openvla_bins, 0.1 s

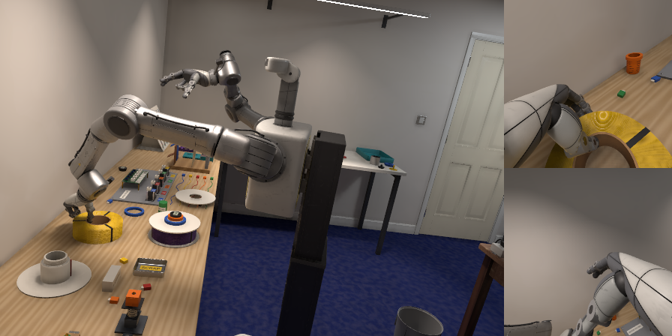R -300 -310 1455, -64 63 -44, -76 -48 43, 104, tips 9 -10 133, 26 112 135, 7 113 135, -11 43 72. L -642 189 1438, -3 81 58, 94 22 -25, 39, tips 14 -23 134, 26 -79 136, 7 -78 135, -11 -47 60. Base. Camera 1513, 14 -95 -27

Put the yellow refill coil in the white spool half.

128 128 129 128 128 128 255 128 128 128 128 128 128 128 128 128 128 128 128 130 127 131 126 138 131 60 128 129 129 128 128 128 128 127 129 128 128 128 128 128 128
